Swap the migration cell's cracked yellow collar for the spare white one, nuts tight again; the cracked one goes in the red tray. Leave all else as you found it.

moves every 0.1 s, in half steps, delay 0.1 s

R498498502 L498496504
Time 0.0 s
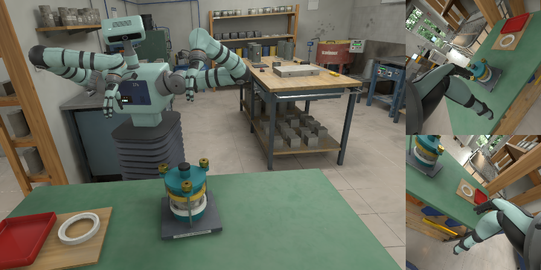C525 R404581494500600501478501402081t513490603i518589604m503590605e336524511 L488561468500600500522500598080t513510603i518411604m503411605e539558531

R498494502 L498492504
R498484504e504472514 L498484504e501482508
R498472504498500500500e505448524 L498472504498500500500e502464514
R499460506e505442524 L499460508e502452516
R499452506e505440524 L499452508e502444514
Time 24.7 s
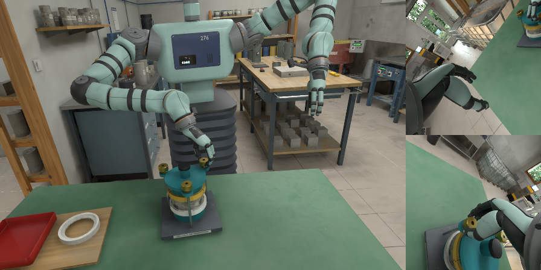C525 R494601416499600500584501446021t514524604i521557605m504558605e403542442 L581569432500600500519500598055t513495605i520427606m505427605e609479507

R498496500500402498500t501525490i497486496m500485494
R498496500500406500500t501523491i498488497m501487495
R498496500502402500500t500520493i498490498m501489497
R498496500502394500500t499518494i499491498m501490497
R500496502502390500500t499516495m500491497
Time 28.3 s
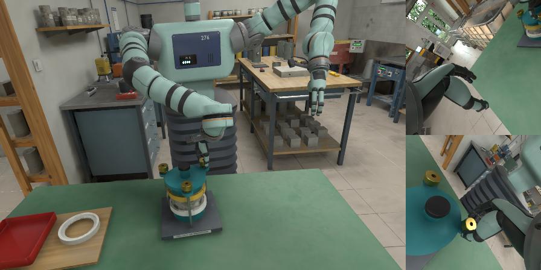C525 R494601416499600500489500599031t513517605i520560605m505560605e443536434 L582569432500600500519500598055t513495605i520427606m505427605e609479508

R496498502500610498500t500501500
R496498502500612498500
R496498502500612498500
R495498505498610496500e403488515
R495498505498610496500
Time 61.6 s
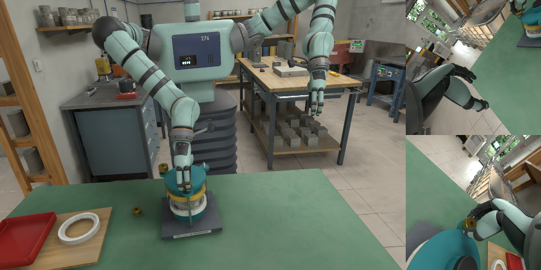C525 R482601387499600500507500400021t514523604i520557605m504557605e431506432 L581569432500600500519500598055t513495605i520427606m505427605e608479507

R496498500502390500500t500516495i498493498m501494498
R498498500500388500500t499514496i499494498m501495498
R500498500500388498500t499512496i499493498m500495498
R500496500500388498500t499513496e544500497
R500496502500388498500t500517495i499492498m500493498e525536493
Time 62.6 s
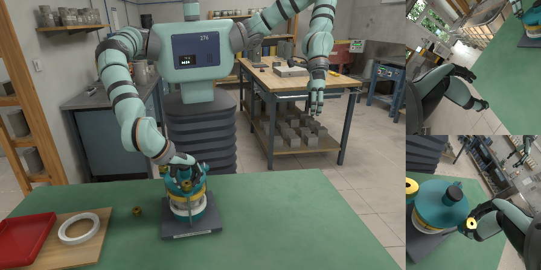C525 R482601387500600500588500547022t513523604i520557605m505557604e437522432 L581569431500600500519500598055t513495605i520427606m505427605e608479507

Rt502522492m500490496
R498496504t501521493i499490497m500491497
Rt501515495i499493498m500494498
R498496504500502500500t500505499i500498500m500498500
R498498504500510500500t500499500i500501500m500501500
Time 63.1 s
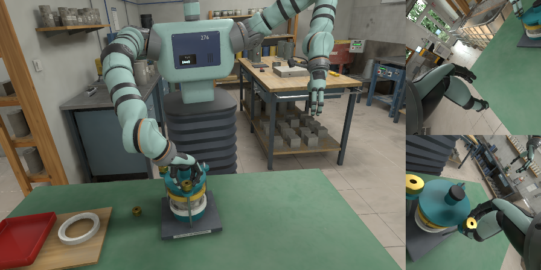C525 R482601387500600500588500548022t513522604i520557605m505557604e438523432 L581569431500600500519500598055t513495605i520427606m505427605e609479507

R498498502500550500500t500499500i500501500
R498498502500592500500t500499500i500502500m500502500
R498496502498610500500t501499500i500502500m500502500
R498494504498614498500t501499500m500502500
R498494504500614498500i499500500m500500499
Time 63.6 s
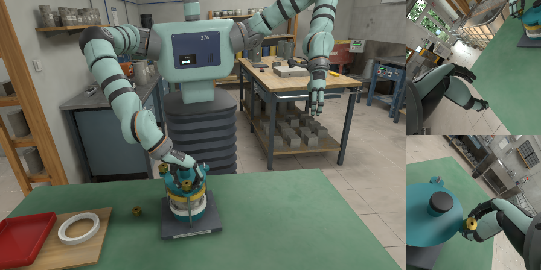C525 R482601387500600500596500470029t512519604i520560605m505560605e425507432 L581569432500600500519500598055t513495605i520427606m505427605e608479507

R500494502500614498500m500499500
R500496500498614500500t500498500m500499500
R498496498498614500500e575470507
R498496498496614500500t500499500e544506501
R496498502498614502500i501501500m500501500e519538494
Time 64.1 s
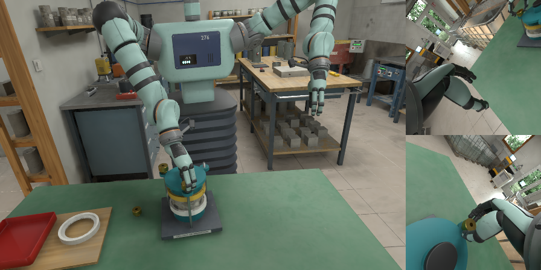C525 R483600386502600499518499402030t512517604i519559605m505560604e439498433 L582569432500600500519500598055t513495605i520427606m505427605e608479507

R492498503500612502500e521554491
R493500505502612502500e550546498
R496498504502614502500e575540505
R502496502500614502500
R502498504498614502500
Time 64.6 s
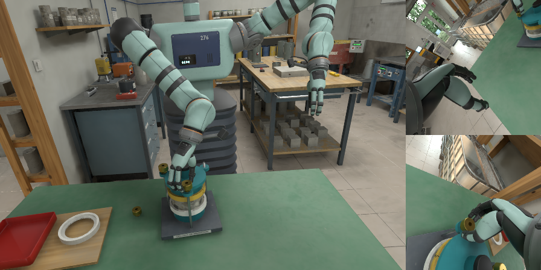C525 R482601387501600501421501438031t512516604i520560605m505560605e452510434 L581569432500600500519500598055t513495605i520427606m505427605e608479507

R500496504498606502500
R500496504500566500500
R498498502500522500500
Ri500501500
hold
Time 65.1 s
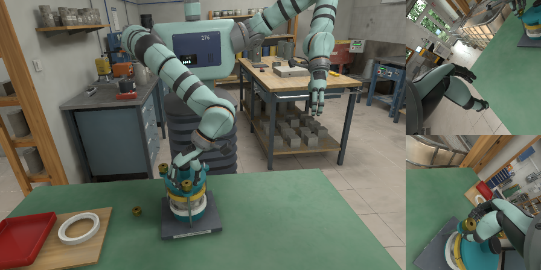C525 R482601387500600500401500485031t512517604i520560605m505560605e461519436 L582569431500600500519500598055t513495605i520427606m505427605e608479507

Rt500502500i500498500m501499500
Rt500504500i500496500m501496500
R498498502500496500500t500504500
R498498502500492500500t500504500i500497500
R496496502500482500500t501505500i499498500
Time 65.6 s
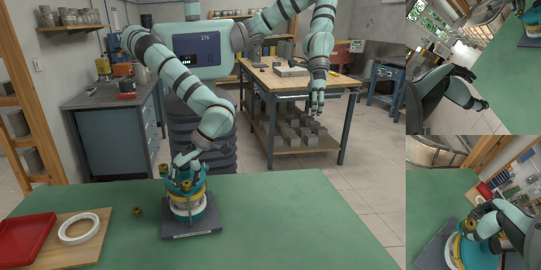C525 R482601387500600500401500483026t513519604i521558605m506558605e461519436 L582569432500600500519500598055t513495605i520427606m505427605e608479507

R496496500500446500500t502517495i498492498m499493497e479458492
R496498500500408500500t502528489i498486496m499487495
R496496502500392500500t502528489
R494496503502388500500t502530487i499486495m500487495
R494498503502388500500t501528488e398488486
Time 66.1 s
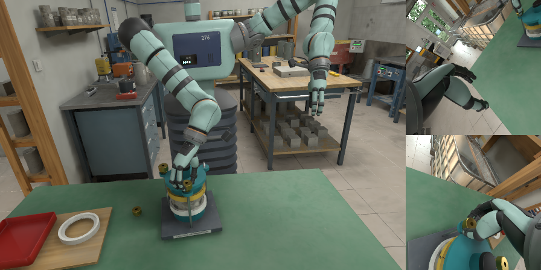C525 R483601387499600500446499416022t514522604i520556605m505557604e448506433 L582569432500600500519500598055t513495605i520427606m505427605e608479507

R494498503502388498500t500525490i498488496m500488495
R494498501502390498500t499521492i498490497m500491496
R494498503500390498500t499518494i498492498m500492497e426498503
R496498502500388498500t498516495i498493498m500493498
R496498500500386500500t498515496i498493498m500493498
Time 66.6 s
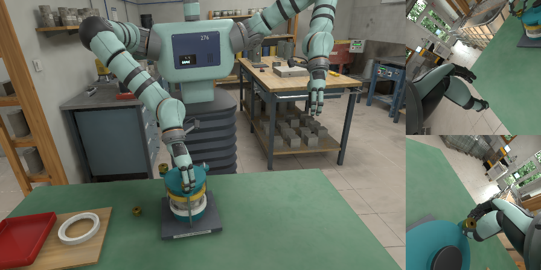C525 R482600387500600500548500412022t513522604i520557605m505558604e425504432 L581569432500600500519500598055t513495605i520427606m505427605e608478507

R496498500500388500500t499514496m500493498
R498496500500388498500i499493498e548498496
R500496500502388498500t500517495i499492498m500492497e525538493
R498496500502388502500t501521493i499492498m500491497e513568490
R496496500500388502500t502524492e523594491
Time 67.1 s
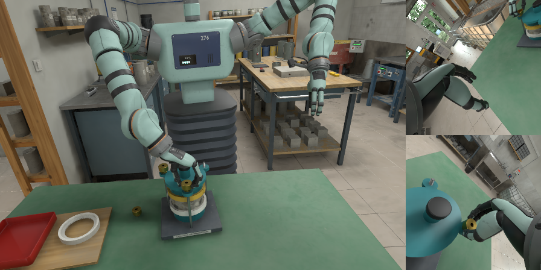C525 R482600387501600500600499501023t512521604i520555605m506556604e431509432 L581569432500600500519500598055t513495605i520427606m505427605e608479507

R496498500500398502500t502525491i499492497e544604499
R498498500500438502500i499491497m499491496
Rt501522493m499490496
Rt500520493
R498498502
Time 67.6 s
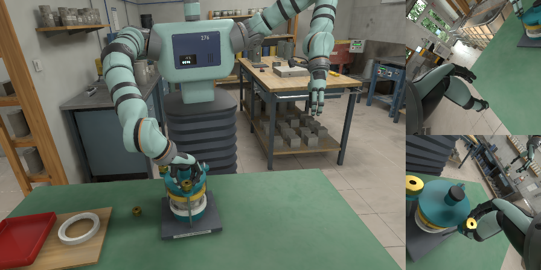C525 R482600387500600500588500548022t513522604i520556605m505557604e438522432 L582569432500600500519500598055t513495605i520427606m505427605e608479507

Rt500515496i499494499m500493498
Rt500505499i500498499m500498499
R498498502500510500500t500499500i500501500m500501500
R498498502500550500500t500499500i500501500m500501500
R498498502498590500500t500498500i500502500m500502500
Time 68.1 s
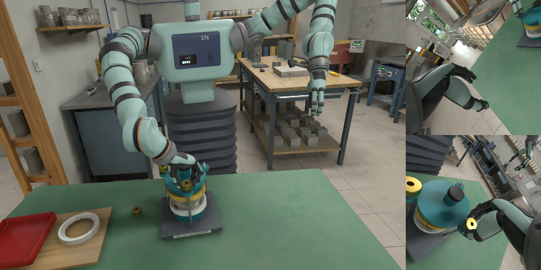C525 R482601387499600500594501533026t512520604i521557605m505559604e433519431 L582569432500600500519500598055t513495605i520427606m505427605e608479507

R496496502498610498500t501498500i500503500m500502500
R498494502500614498500
R500494504500614498500i500501500m500499500
R500494504498614498500t500499500m500499500
R500494500498614500500m500500501
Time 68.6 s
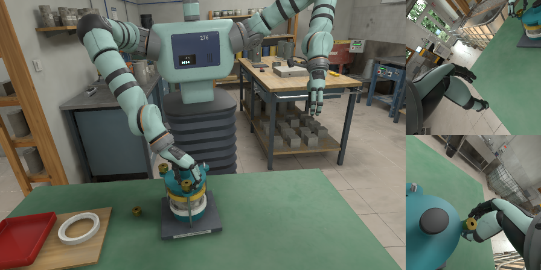C525 R482600387501600501574500433030t513518604i521560605m506560605e430500433 L581569432500600500519500598055t513495605i520427606m505427605e608479507

R498496496498614500500e575470507
R496496498496614500500e540504501
R494498503498614502500i499501500e519536494
R494500503500614502500e521556491
R495500505502614502500
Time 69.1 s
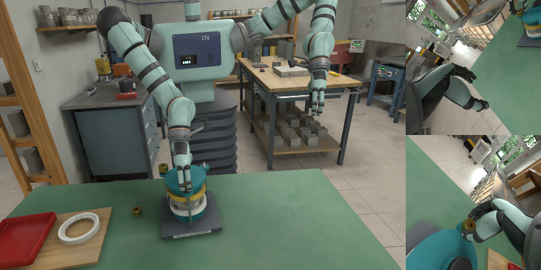C525 R482600386501600499475500403031t513517604i520561605m506560605e441503433 L582569432500600500519500598055t513495605i520427606m505427605e608479507

R498498504500614502500
R502496504498614502500
R504496504500614500500
R502498502500604500500t500502500
R500498502500564500500t500501500
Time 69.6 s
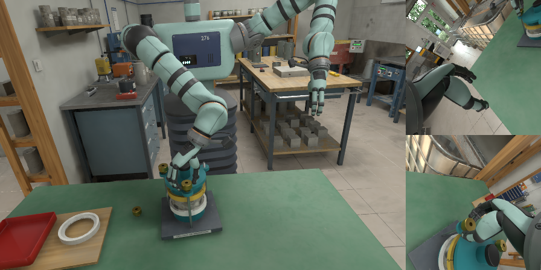C525 R482600387500600500403500475031t513517604i520561605m506560605e459516436 L582569432500600500519500598055t513495605i520427606m505427605e608479507

hold
Ri500500501m500501500
R496496504
hold
hold
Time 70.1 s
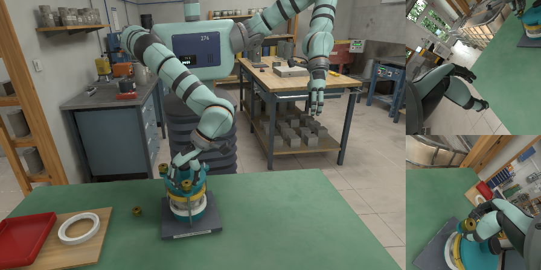C525 R482600387500600500401500484031t513517604i520561606m506561605e461518436 L581569432500600500519500598055t513495605i520427606m505427605e608479507

Rt500502501i500496500m500497500
R498498500500498500500t500505501i500495500m500495500
R496496502500494500500t500505500m500495500
R496496502500482500500t500508498i500495499m500497499
R496498502500444500500t501515495i499492497m500494497
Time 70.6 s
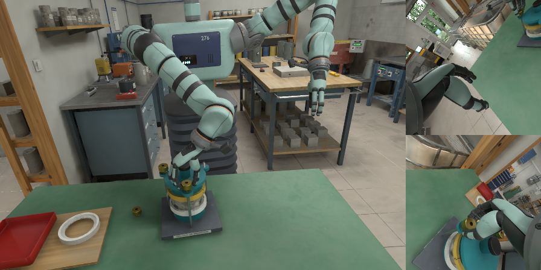C525 R482600387500600500403500477025t513520605i520558606m506558606e460517436 L582569431500600500519500598055t513495605i520427606m505427605e608479507

R496496502500408500500t501517495i499491497m499493497e456442487
R496496502500392500500t501517495
R496496502500388500500t501523492i499489497m500491496
R494496503502388500500t501524492m500490496e404484487
R496496502502388498500t501524491i498487496m500489495
